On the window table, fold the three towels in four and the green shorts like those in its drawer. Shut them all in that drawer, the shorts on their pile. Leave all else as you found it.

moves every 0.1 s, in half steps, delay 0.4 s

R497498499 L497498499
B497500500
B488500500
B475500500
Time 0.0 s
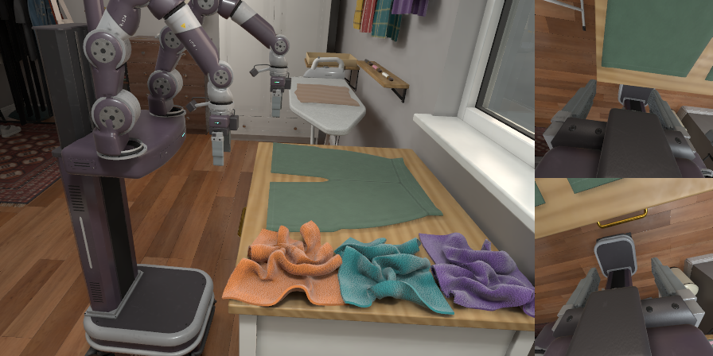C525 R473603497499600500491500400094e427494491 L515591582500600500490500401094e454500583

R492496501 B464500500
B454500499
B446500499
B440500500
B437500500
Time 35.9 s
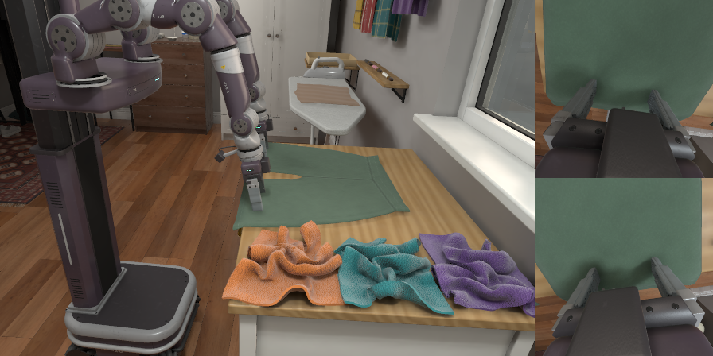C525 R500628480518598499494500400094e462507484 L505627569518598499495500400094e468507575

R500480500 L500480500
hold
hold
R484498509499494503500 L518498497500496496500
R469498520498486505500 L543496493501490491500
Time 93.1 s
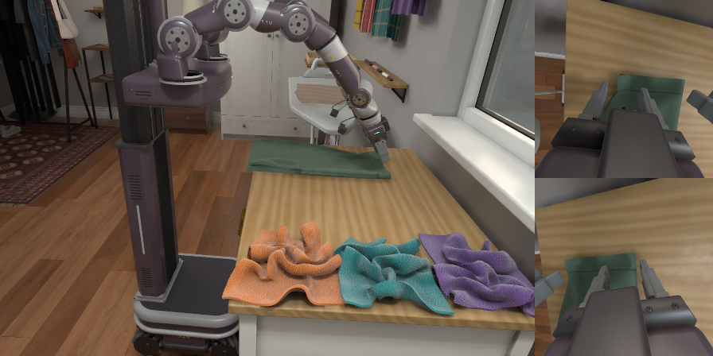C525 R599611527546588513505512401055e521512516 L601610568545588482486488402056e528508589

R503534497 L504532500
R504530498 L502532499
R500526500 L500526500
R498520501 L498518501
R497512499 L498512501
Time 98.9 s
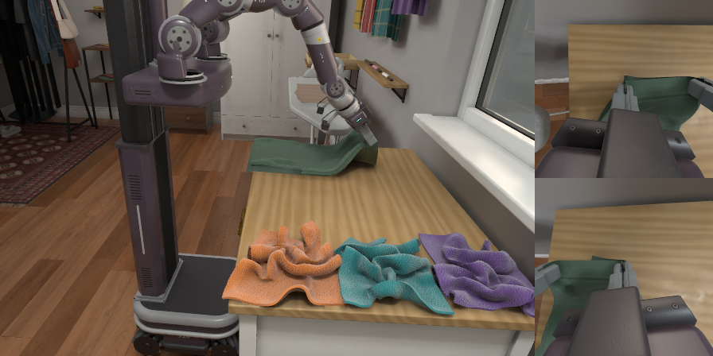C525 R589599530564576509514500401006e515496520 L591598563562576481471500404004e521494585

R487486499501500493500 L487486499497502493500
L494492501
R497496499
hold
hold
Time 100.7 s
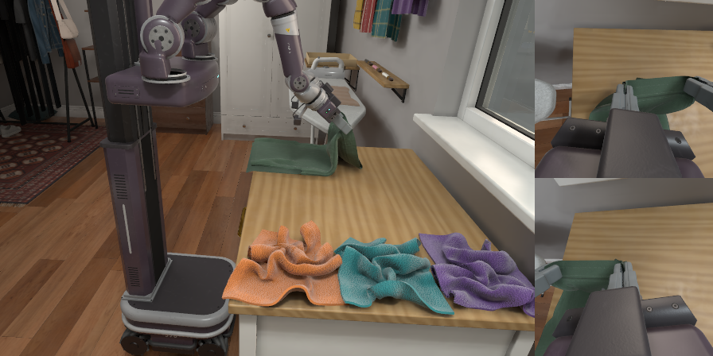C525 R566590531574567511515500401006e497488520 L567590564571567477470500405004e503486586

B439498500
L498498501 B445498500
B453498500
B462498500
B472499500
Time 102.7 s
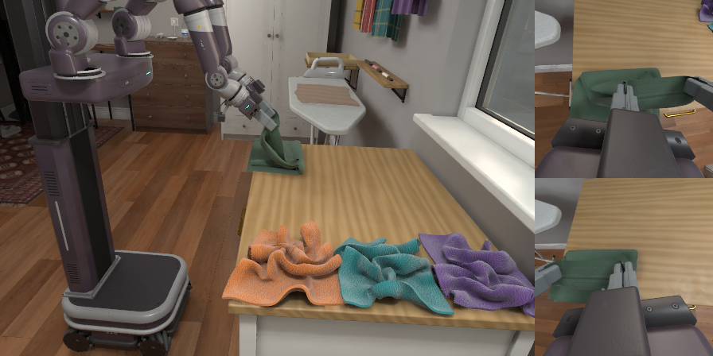C525 R510591534574567511515500401006e438489523 L511590567571567477470500405004e445487588

R473516503502498484500 L474514500496502485500
R471518504503498481500 L472516501495502483500
R471518504504498483500 L472518501495502483500
R471518504504498483500 L472518501495502483500
R473516503503498481500 L474516500495500483500
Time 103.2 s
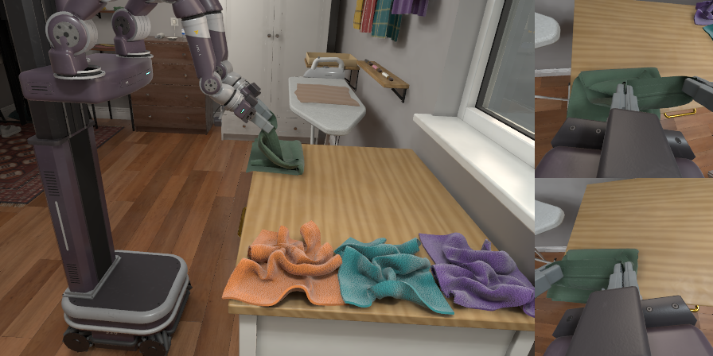C525 R507593534578561512515500401006e438491523 L508592567575561475469500405004e445490588

R473518503503498481500 L474518500493500483500
R475520502504498483500 L474520500493502483500
R477522501504498483500 L477520501495502483500
R479522502504498483500 L478520501495502483500
R479522502504500483500 L480522500495502483500
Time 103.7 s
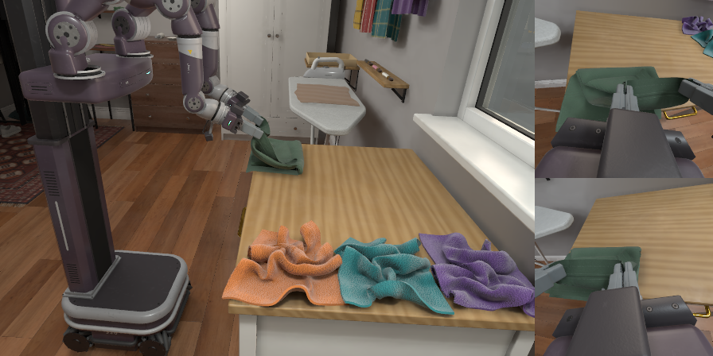C525 R500598535587547515517500401006e439501525 L501597567584547472468500405004e447500586

R477522501503500481500 L480522500495502483500
R478522501503498481500 L478522501495502483500
R481524502504498483500 L480522500494500485500
R483524501504500483500 L482524499494500485500
R481524502504500483500 L483524501495502483500
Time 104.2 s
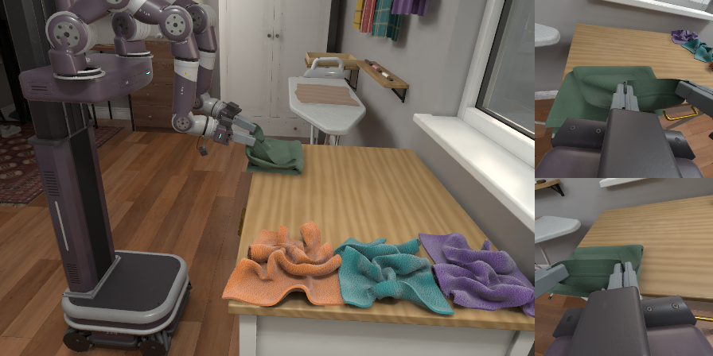C525 R494604536593532517518500402006e440515526 L496603567589532468466500406004e447515585

R483522501504498483500 L484524503495502483500
R483522501502498484500 L484524503493500483500
R485524500504500483500 L485524500493500483500
R486524502504500483500 L487522499496502485500
R487522501502500484500 L487520501496502486500
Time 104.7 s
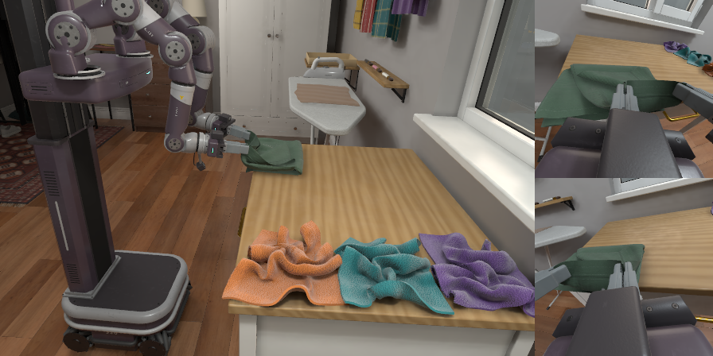C525 R489611536597516519519500402006e438532526 L491610567593516466465500406004e446531585

R489518500503500486500 L487518501494500487500
R491514499502498490500 L491514499496500491500
R491510499502498495500 L493508499498500494500
R496504500501500497500 L496504500
hold
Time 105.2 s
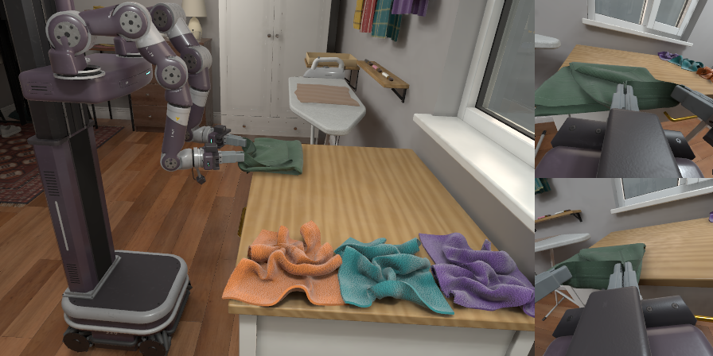C525 R486618536598500520520500402006e434548526 L488617568593501465465500407004e442547586

L498498501
hold
R497498499
hold
L500498500499502498500
R499498498 L502498499
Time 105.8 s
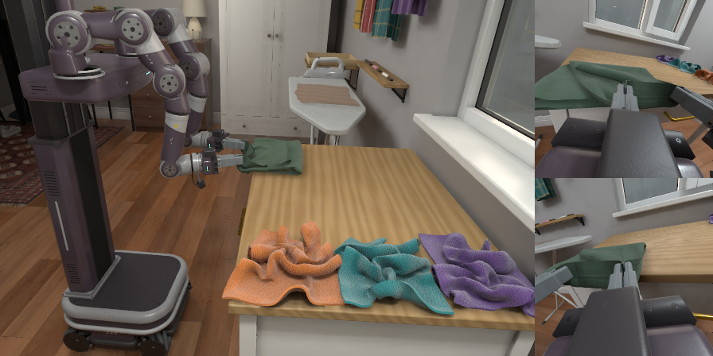C525 R485620536598496520520500402006e433554525 L487619568593497465465500406004e440553586

L500498500500500500500
hold
R498498501
hold
R498500501 L497502499
R496506500 L494506501
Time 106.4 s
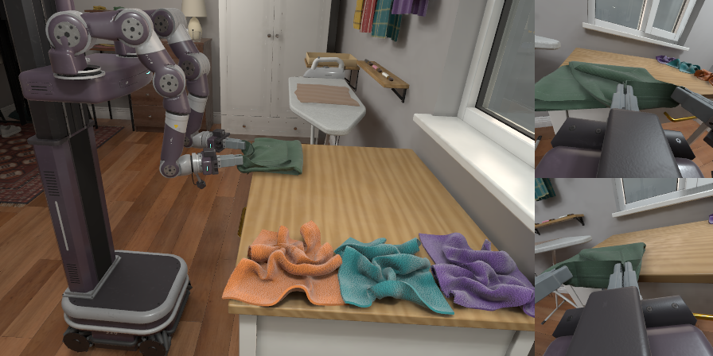C525 R485620536598496520520500402006e433554525 L487619567593496464464500407003e440553586

R490512498 L491512504
R488518497 L489516505
R485520496500500500519 L488518507500500500521
R484518494 L486520508
R482516494500500500511 L484516509500500500530
R479514496 L482512508
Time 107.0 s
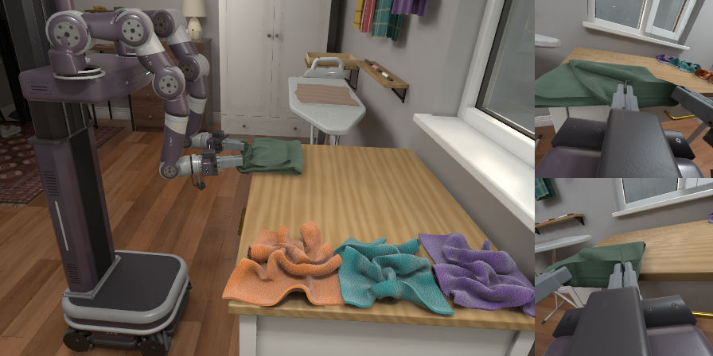C525 R485621536598496520520500402006e432555525 L486621568593496464464500407004e439555586

R477510497500500500504 L477510508500500500504
R475506498 L476506506
R473504498500500500504 L475504507500500500504
R473504498499500503500e496504502 L474504505501500502500e486502502
R476502499498500505500 L476502504502500506500
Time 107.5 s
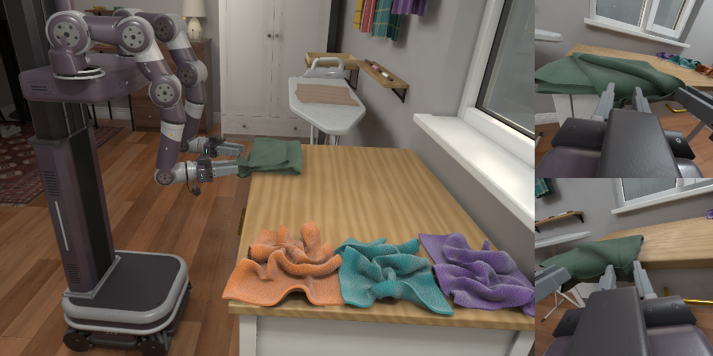C525 R480627534598496520520500402034e429561524 L483626570593496464464500407034e437560588

R479500502499500507500 L479500502503500507500
R479500502499500509505 L479500502503500507505
R479500502498500510500 L481498502503500507500
R481498502499500507500 L481498502503500507500
R483498501498500505500 L483498501502500506500
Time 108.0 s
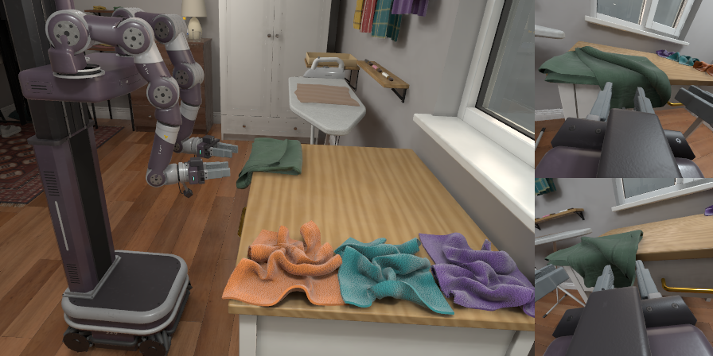C525 R474628534598498520520500402042e428562525 L476627571593498464464500407042e434561588

R487498501498500505503 L485500500502500506503
R490498502500500504500 L489498500502500504500
R494498502 Le478488505
Le476492506
L497498499500500500500
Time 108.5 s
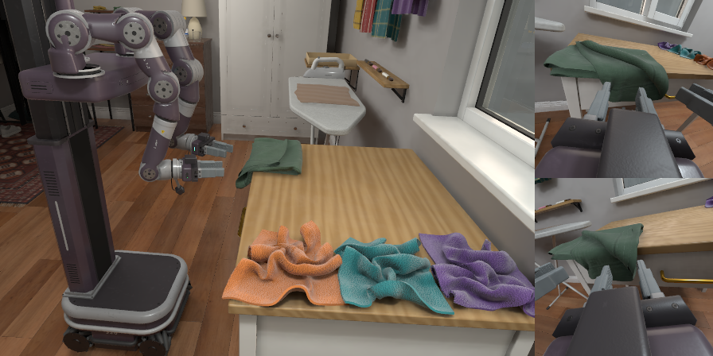C525 R469628534598506520520500402047e428558527 L471627572593506464464500407047e434558586

hold
L498498501
hold
Le492496501
hold
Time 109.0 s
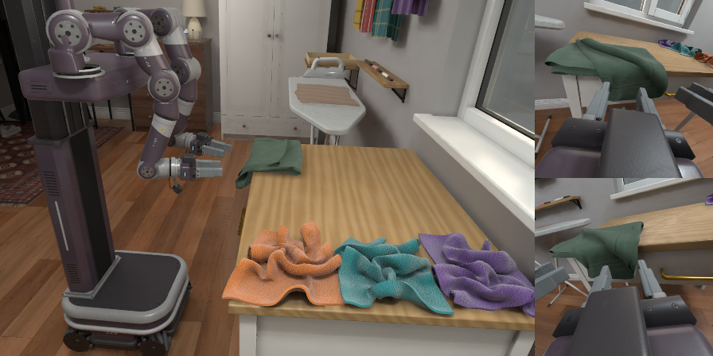C525 R468628535598508520520500402050e428557528 L470627572593508464464500407050e432557586

hold
hold
hold
hold
hold
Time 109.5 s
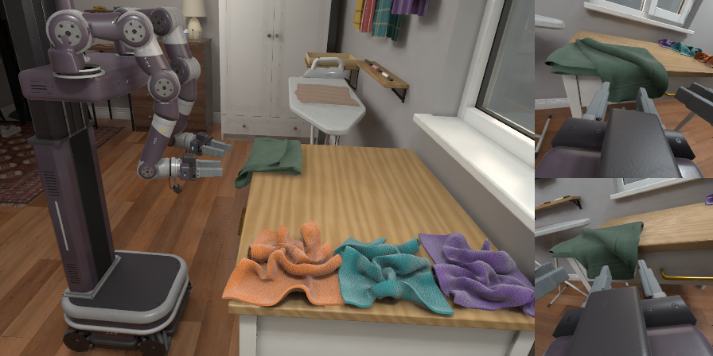C525 R468628535598508520520500402050e428557528 L470627572593508464464500407050e432556586

hold
hold
hold
hold
hold
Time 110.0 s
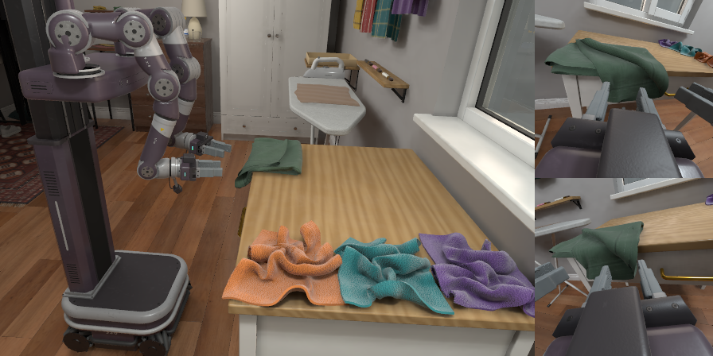C525 R468628535598508520520500402050e428557528 L470627572593508464464500407050e432556586

hold
R497502493494502501500 L500490504508500503500
R498504486486502502500 L501478508516502506500
R500508480479502502500 L505470511523502508500
R501510476475502502500 L506464513528500510500
R497510473472502501500 L506462515531500511500
R497510473472504501500 L506462515531502511500
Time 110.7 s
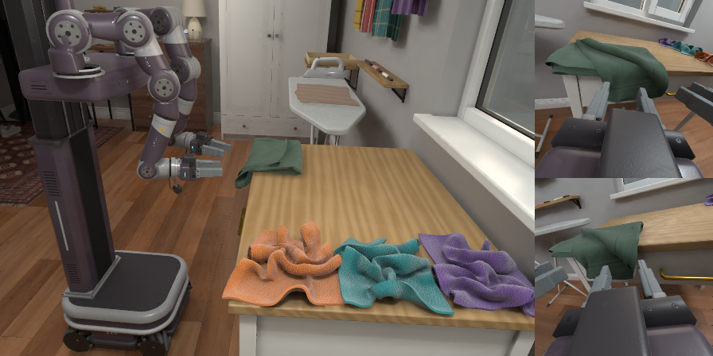C525 R468629534598509519520498402050e428557527 L470627572593510465464502407050e432555587

R499510472472504501500 L507462517531504511500
R500508474472504501500 L505462517531504511500
R499510472471504504500 L504462515531504511500
R499510472471504504500 L506464515531506511500
R499510472472504501500 L512470512530506513500
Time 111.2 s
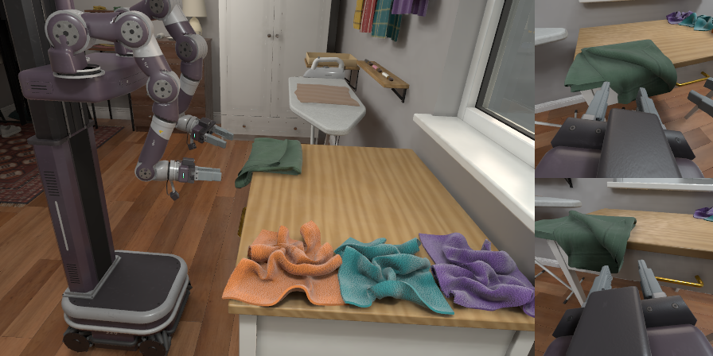C525 R468632528598515515518476405050e429557522 L472617576591528468462523410050e439536588

R499510472472504501500 L515478511527508517503
R499510472473504503500 L520486507526508519500
R500508474473502503500 L522492506526508519500
R501508471473502503500 L521492504524510520500
R502510473473502503500 L521492504522512521500
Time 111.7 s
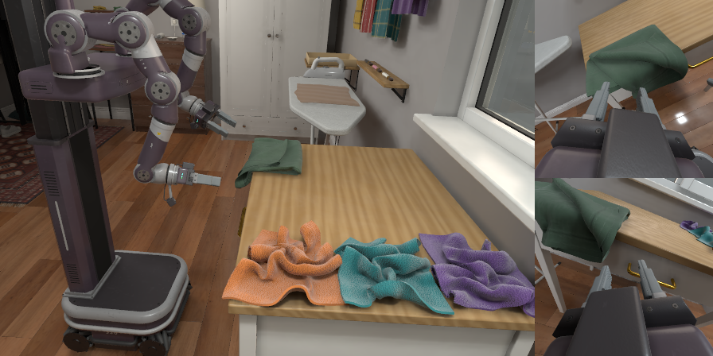C525 R468635520598519507516451414050e429558517 L474608580585547475454543422050e442515590

R504514474473498503500 L522492506522512521500
R509514475471496504500 L522494506523512523500
R511514476472494506500 L523492503521514524500
R511514476474494505500 L521492504520516522503
R511516476474494505500 L520492507518516523500
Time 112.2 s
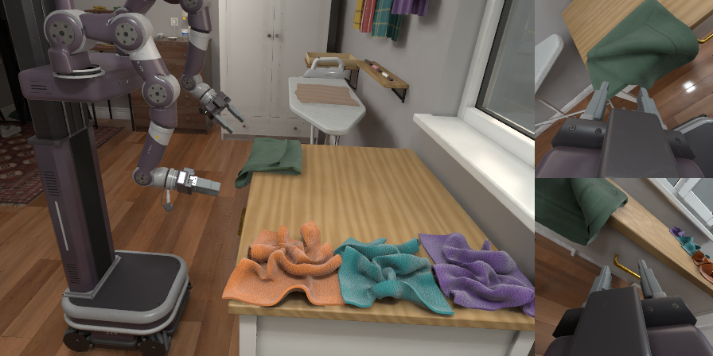C525 R468638513597523500516431429050e430558513 L480606582572566481438549439053e443498592

R511516476475494507500 L520490507518516523500
R511514476475494507500 L520490507517516523500
R511512476472496506500 L519492505515516524500
R511514476474496505500 L519492505515518524500
R511514476474494505500 L520490507515518524503
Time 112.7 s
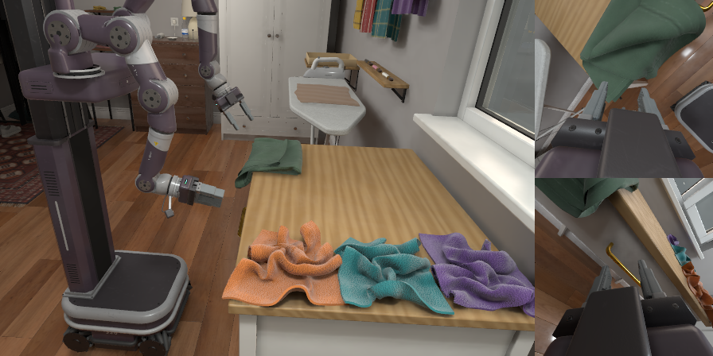C525 R472642506596527499523416451050e429560504 L487604583554583487421545458056e443488594

R511514476474494505500 L518488507515518524500
R513514475475494507497 L518490506510520524500
R525518478476496506500 L519490505508520525500
R542522482482496503492 L520490507508520525500
R552522489490498502500 L517490508508518523500
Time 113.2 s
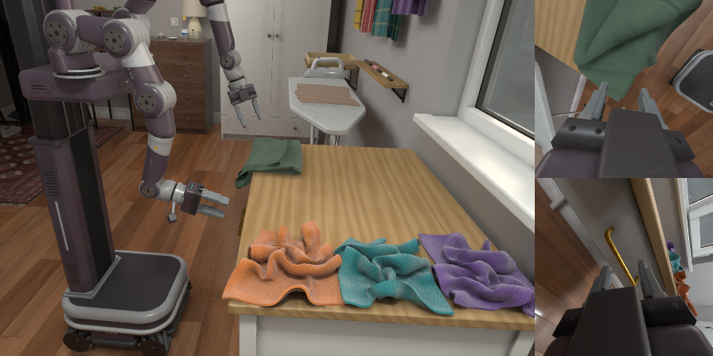C525 R475647499595531497529408475050e429561498 L493602584532594493407530479059e445484595

R552518495496500502500 L513490505506516519500
R541512500 L510492502504512515500
R529508501 L506494504502508510500
R515504500 Le517502499
L498498501501500502500
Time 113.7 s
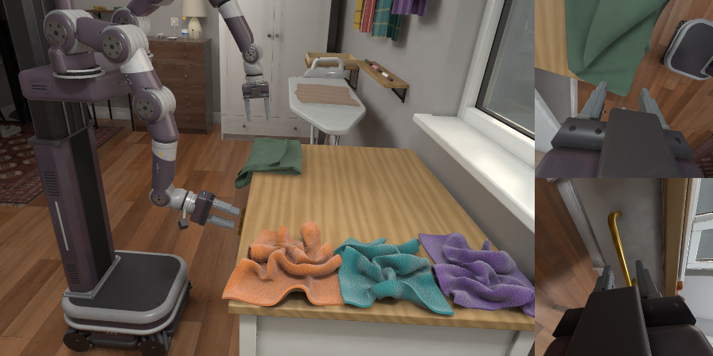C525 R485653493594534495533406494042e429564496 L499599585509600498400509499059e450488595

hold
R498498501500500500460
R498498501500500500460
R498498501500500500460
R498496501
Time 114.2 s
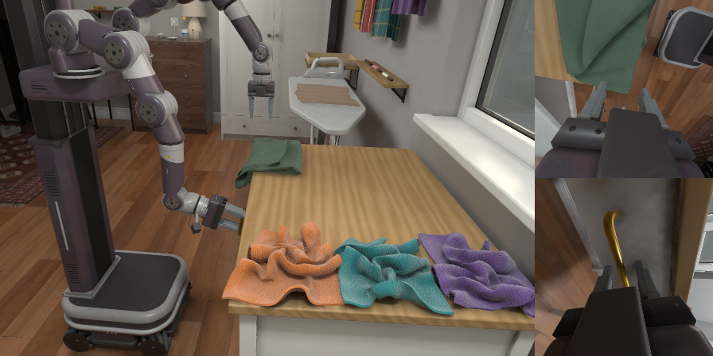C525 R492655493594534495534406494042e429567498 L500598586500600500400500505059e452491595

hold
hold
hold
hold
R499494503
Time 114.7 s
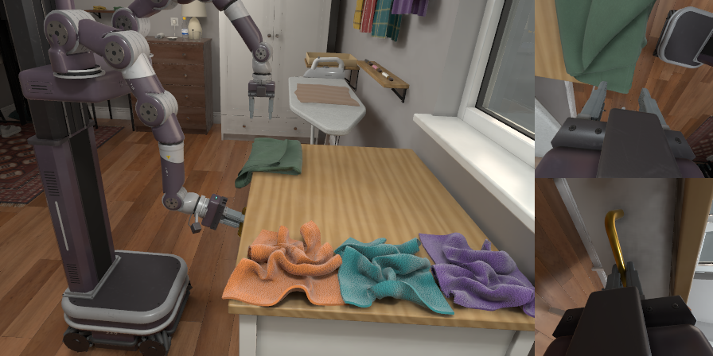C525 R492655493594534495534406495013e429567498 L500598586500600500400500505059e452491595

hold
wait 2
R488494503
R477494503
R459494505
R441496506 L493496503
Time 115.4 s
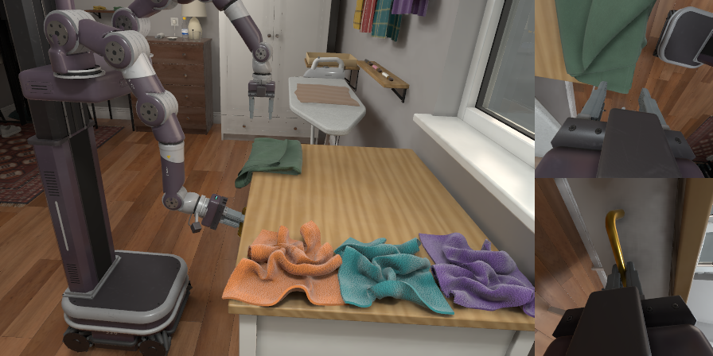C525 R492655493594535495534406496013e429567498 L500598585500600500400500505059e452491595

R433496505
R433498505
R437500505
R439500504
R439500504
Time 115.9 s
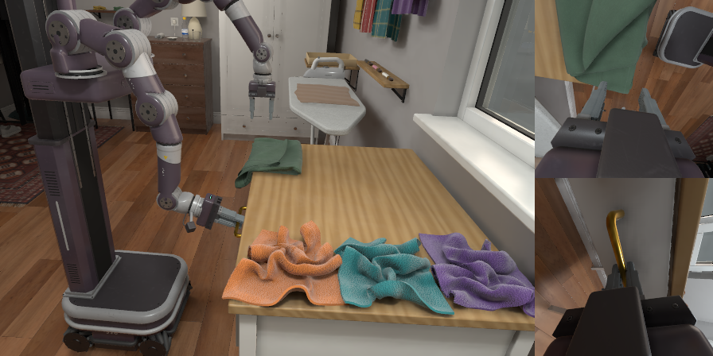C525 R487655493594533495533406496013e429566497 L501598586500600500400500505059e452490595

R439502504
R441502504
R445502504
R454502504
R464502502
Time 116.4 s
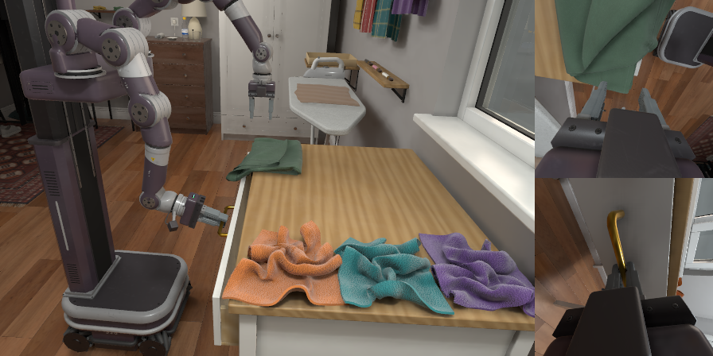C525 R474655494594533495533406496013e425567495 L501598586500600500400500505059e452490595

R473502503
hold
hold
hold
B497500500
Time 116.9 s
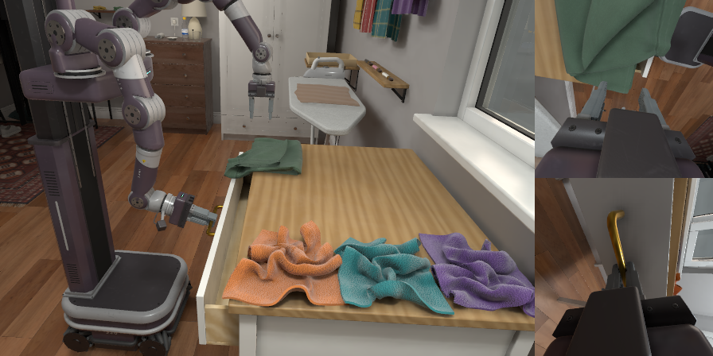C525 R467655494594533495533406496012e421568493 L500598586500600500400500505059e452490595

B488500500
B476499500
B463499500
B452499500
B444498500
B439498500
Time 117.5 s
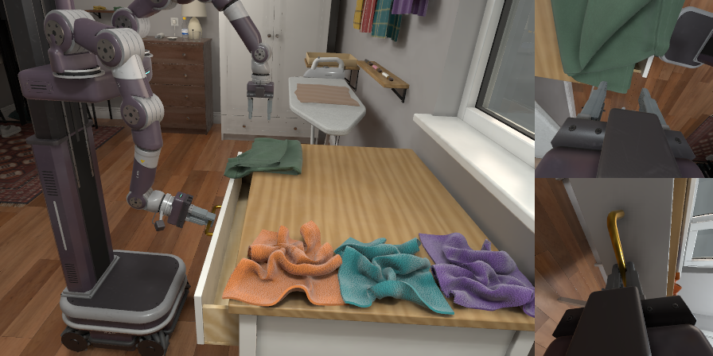C525 R465655494594533495532405496012e419568493 L498599586500600500400500505059e450490595

B438498500
B439498500
B442498500
B449499500
B458499500
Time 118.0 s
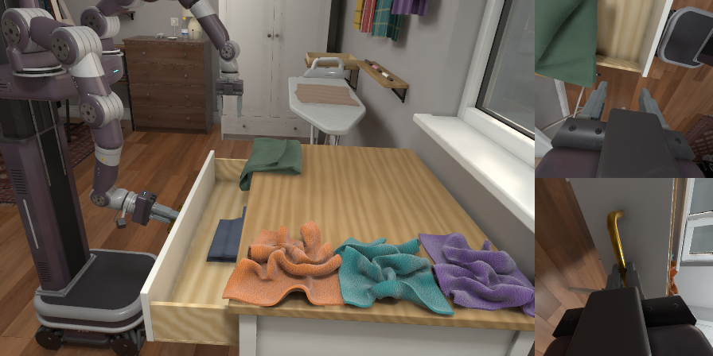C525 R435655496594533495533406496012e393568494 L468598587500600500400500505059e423490597

B469499500
B481500500
hold
hold
hold
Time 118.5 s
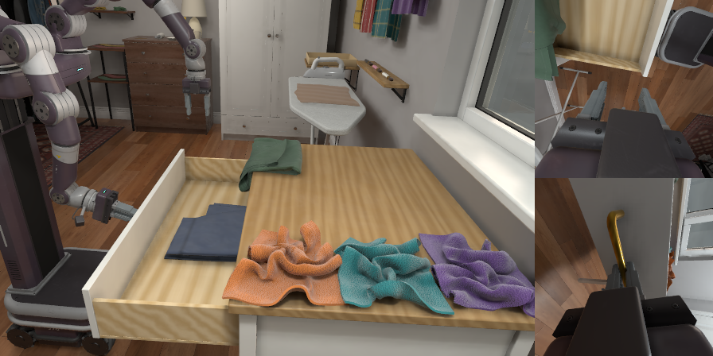C525 R406655497594533494533406496012e363568496 L440598589500600500400500505059e394491598

hold
hold
R496496502500500500500
hold
hold
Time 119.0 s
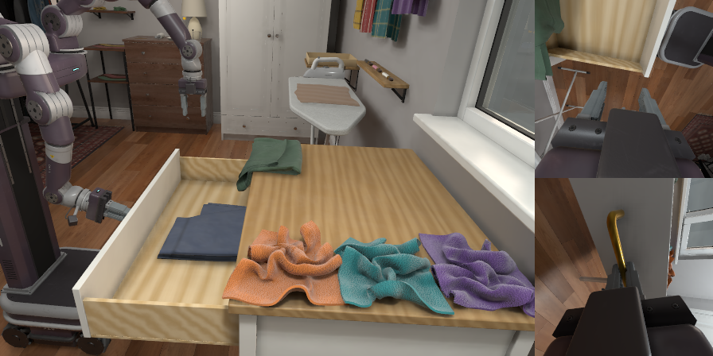C525 R403655497594533494533406496012e358568496 L438599589500600500400500505059e390491599

hold
hold
hold
hold
hold
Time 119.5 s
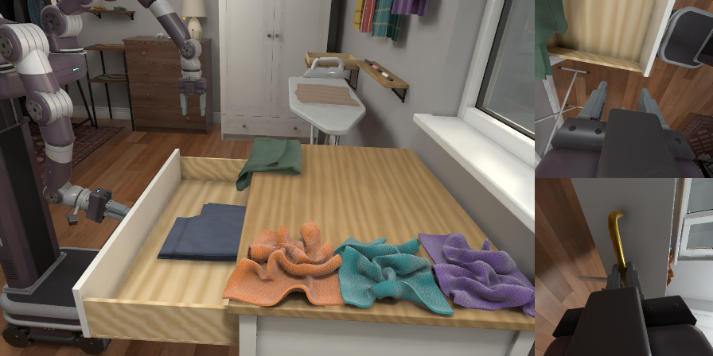C525 R403655498594533494533406498012e358567496 L437598589500600500400500505059e389491599

hold
hold
hold
hold
hold
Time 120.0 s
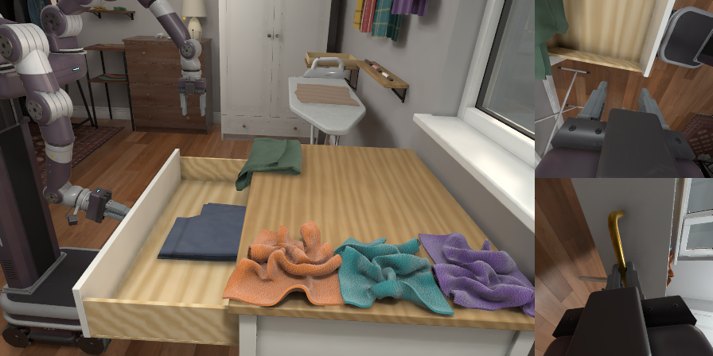C525 R403655498594533494533406498012e358567496 L437598589500600500400500505059e389491599

hold
hold
R490496502
R484496503
R479496502
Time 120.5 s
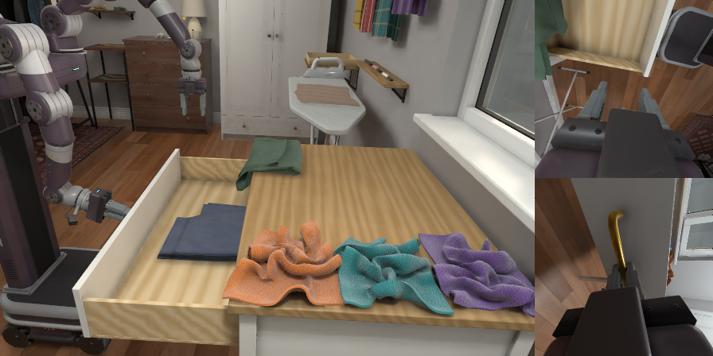C525 R403655498594533494533406498012e358567496 L437598589500600500400500505059e389491599

R473496503
hold
hold
L496498502
hold
hold
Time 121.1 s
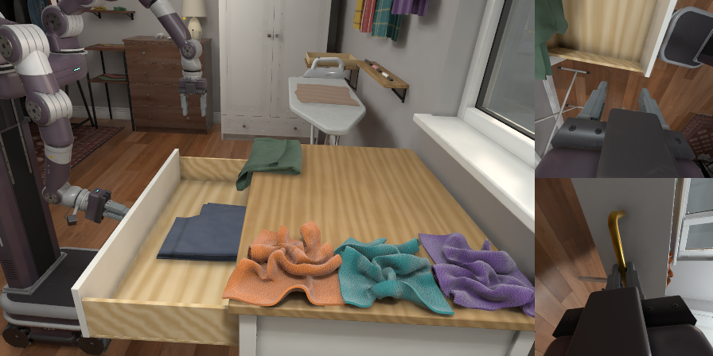C525 R402655498594533495533406498012e358568496 L438599589500600500400500505059e389490599

R479496502
R477496503
R475496502
R475496502
hold
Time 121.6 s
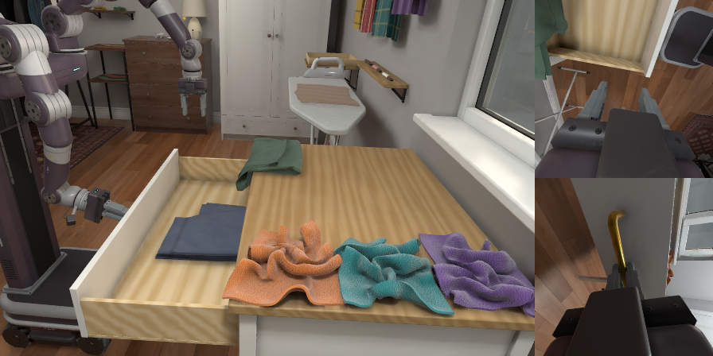C525 R401655498594533494533406498012e357568495 L438599589500600500400500505059e389490599

hold
hold
R475498502
R468498503
R462498503
R462500503
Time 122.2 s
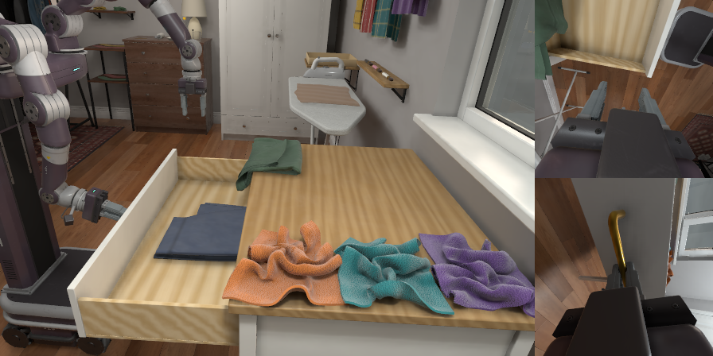C525 R400654498594533495533406498012e356568495 L438599589500600500400500505059e389490599

R465502504
hold
hold
hold
hold
